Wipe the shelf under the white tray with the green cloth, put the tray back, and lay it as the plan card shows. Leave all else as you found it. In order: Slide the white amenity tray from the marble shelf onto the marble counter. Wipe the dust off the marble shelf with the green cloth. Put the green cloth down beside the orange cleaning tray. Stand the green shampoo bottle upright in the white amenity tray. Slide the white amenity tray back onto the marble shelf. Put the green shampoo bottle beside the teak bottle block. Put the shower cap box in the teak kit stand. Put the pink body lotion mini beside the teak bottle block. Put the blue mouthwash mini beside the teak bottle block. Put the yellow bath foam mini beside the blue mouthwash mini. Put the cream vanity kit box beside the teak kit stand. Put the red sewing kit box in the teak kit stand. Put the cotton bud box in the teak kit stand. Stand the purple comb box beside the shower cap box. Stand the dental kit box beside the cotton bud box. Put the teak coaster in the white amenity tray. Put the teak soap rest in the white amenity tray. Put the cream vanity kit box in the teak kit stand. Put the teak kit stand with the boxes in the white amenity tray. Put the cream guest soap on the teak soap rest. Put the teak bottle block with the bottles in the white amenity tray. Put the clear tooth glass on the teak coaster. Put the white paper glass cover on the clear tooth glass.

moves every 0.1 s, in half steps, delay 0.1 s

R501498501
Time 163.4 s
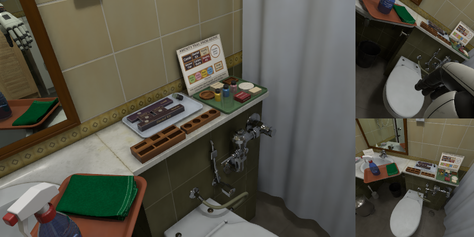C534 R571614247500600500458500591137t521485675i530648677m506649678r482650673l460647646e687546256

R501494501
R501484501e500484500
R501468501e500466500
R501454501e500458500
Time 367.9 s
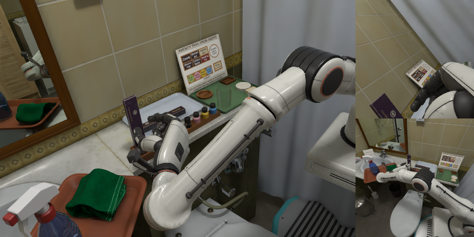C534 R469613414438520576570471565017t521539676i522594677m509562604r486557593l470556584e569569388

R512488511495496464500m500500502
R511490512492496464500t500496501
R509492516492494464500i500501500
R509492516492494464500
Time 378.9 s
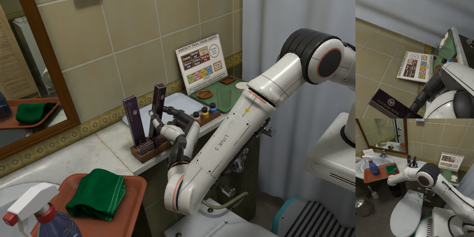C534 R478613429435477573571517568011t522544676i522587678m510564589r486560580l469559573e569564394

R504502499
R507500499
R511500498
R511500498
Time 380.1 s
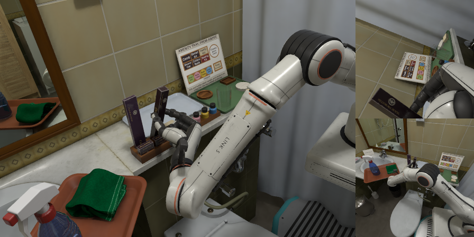C534 R479615429435480574572516568011t522544676i522587678m510564589r486560580l469559573e569564394

hold
R493498504498500489500
R483498508497500479500
R480498507496500477500
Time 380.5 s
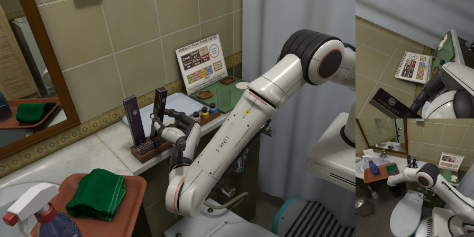C534 R476615429434486574573510567011t522544676i522587678m510564589r486560580l469559573e569564394

R483502505494500478500
R484502503495500480500
R488504505495498483500
R493506504498498489500
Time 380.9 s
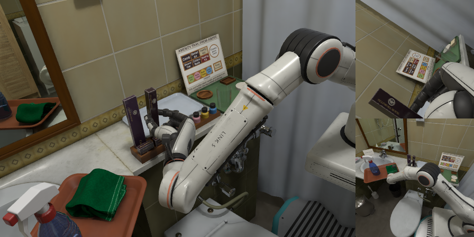C534 R472617430433499574574501567011t522544676i522587678m510564589r486560580l469559573e569564395

R499506501
R503504500500500500500
hold
hold
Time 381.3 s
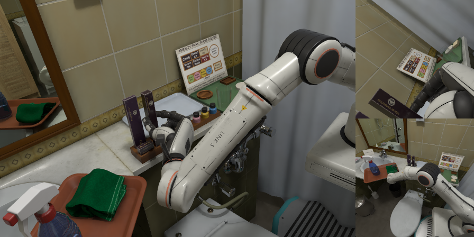C534 R472618430433500574574500567011t522544676i522587678m510564589r486560580l469559573e568564395

hold
Rt501507498i501493498
Rt501500500i500499500
Rt500499500i500501500
Rt500499500i500502500
Rt500498500i500502500
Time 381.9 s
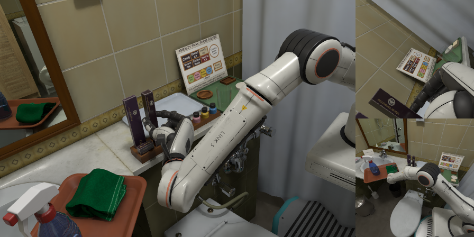C534 R472618430433500574574500567014t522542677i522590678m510564589r486560580l469559573e568564395

Rt500498500i500502500
Rt500496500i500504500m500498506r500499502l500499502
Rt500498500m500499506r500497509l501497508
Rm499499511l500499506
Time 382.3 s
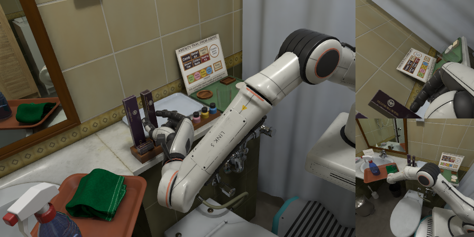C534 R472618430433500574574500567018t522539677i522593678m510563592r486559582l469558574e568564395

Rm499500506r500499504l500499503
R507496496m499501505r500500503l500500502
R515492487m500500503r500500503
R524488476m500500503l501500502
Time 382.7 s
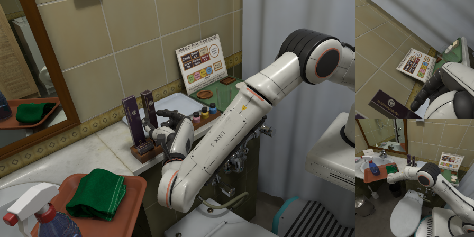C534 R473618430433500574574500567019t521538677i522595679m509563600r486557589l469556580e569563394

R529486469m500500503r500500503l501500502
R524488473m500500503r500500503l500500502
Rl500500502
Ri499500499m500500502l500499502
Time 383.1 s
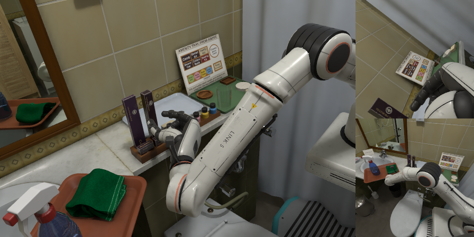C534 R478616424432500574574500568019t521538677i522595679m509562604r486557593l469556583e572561392

R501498501
Rl501499501
hold
hold
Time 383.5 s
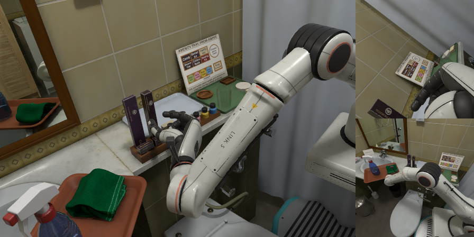C534 R478615424433500574574500567019t521538677i521595678m509562606r486557594l470555585e572561392

hold
Ri500501501
Rt500492502i499511503
Rt499474503i498529503
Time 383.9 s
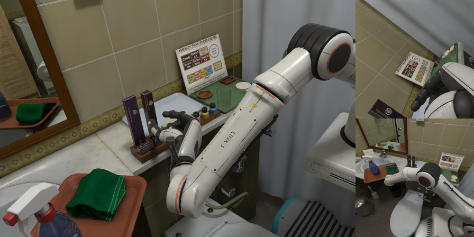C534 R478615424433500574574500567020t521538677i521596678m509562606r486557594l470555585e572561392

Rt500460501i500538500
Rt500459497i501535496
Rt501472495i502524495
Rt500486497
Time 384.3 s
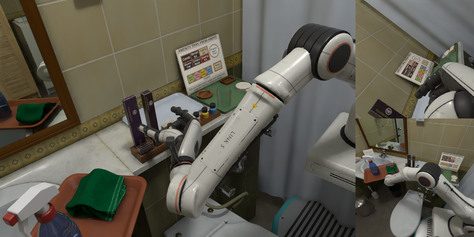C534 R478615424433500574574500567087t521493678i521640678m509562606r486557594l470555585e572561392

Ri500505499
hold
hold
hold
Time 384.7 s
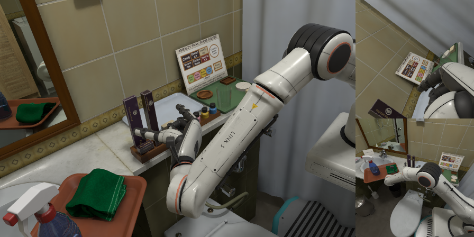C534 R478615424433500574574500567100t521484675i522648676m509562606r486557594l470555585e572561392

hold
hold
hold
hold
hold
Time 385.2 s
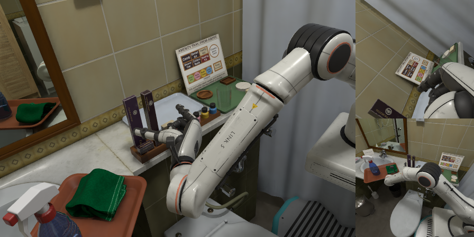C534 R478615424433500574574500567100t521484675i522648676m509562606r486557594l470555585e572561392

R503484497495498497500t500509501i500497501
R504472496489496491500t500514502i500491502
R511468503488496484500t500515501i500489502
R515474514486496478500t500512500i500489500
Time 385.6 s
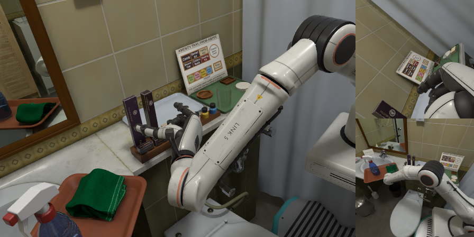C534 R479612424431509572572499569081t521498677i522639679m509562606r486557594l470555585e576555393

R517476522483496472500t500510500i500490500
R521480529483494469500t500511500i500490500
R524486535483494469500t500512500i500489500
R525488540483492469500t500510500i500490500
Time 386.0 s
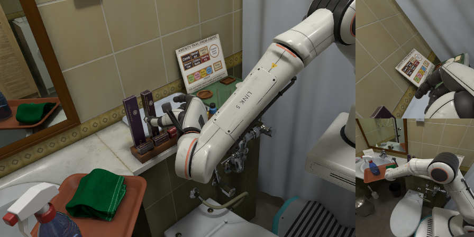C534 R483609429433532566568492573060t521513677i522625678m509562606r486557594l470555585e585542400

R525490542483492469500t500508498i499490499
R526492544483490469500t500508493i499489494
R527494545483490469500t500509486i500488488
R527496548485488468500t500507487i502488480
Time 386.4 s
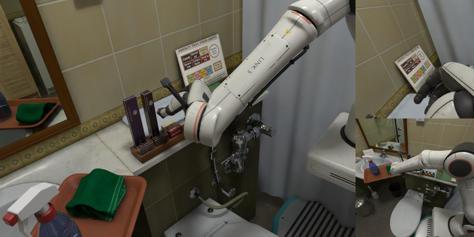C534 R489609440439558554558486580036t522527666i521606668m509562606r486557594l470555585e595532408

R527498551485486468500i502489485
R528500553485486471500t502506491i502490492
R531500555486484472500t502511493i501490499
R531502558486482472500t502511495i501490500
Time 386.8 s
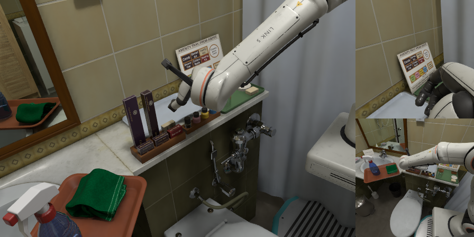C534 R495611451448575540544483588020t523536655i524593657m509562606r486557594l470555585e606526416

R531504558486480472500i501495500
R532506560489480472500t501504500i501496500
R532508563490478474500t500502500
R532508563490476474500t500502500
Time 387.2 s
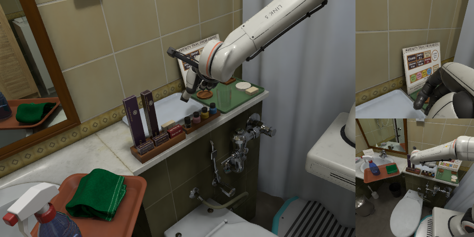C534 R500613461458587527527484595012t524542655i525588657m509562606r486557594l470555585e616521423

R533510564491474475500t500503500
R532510563494474478500t500500499i500499499
R532512565497474479500t500503498i500496498m500500498r500500498l500501499
R533514564498472480500t500500499i500499500m500499500r499500500l500501500
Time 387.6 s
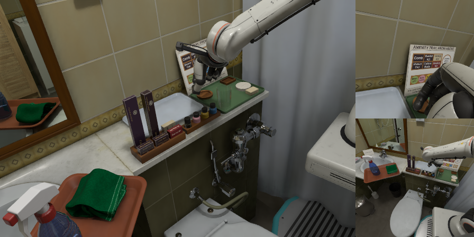C534 R507616475470594514504486599009t524544654i525586656m509562605r486557594l470555584e624520427

R532516563500470479500t500503499i500498499m500500499r500500499l500500499
R531514561501470480500t500501501i500502501m500500501r500500501l500500501
R531516561502470482500t500501501
R530516557504472483500
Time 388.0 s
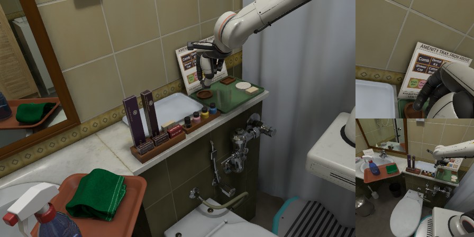C534 R514621488483598508479488597007t524546654i526587657m509562605r486557594l470556585e628519429

R527516554505470485500
R523518549506472486500
R518516538508476488500
R511512525506480492500
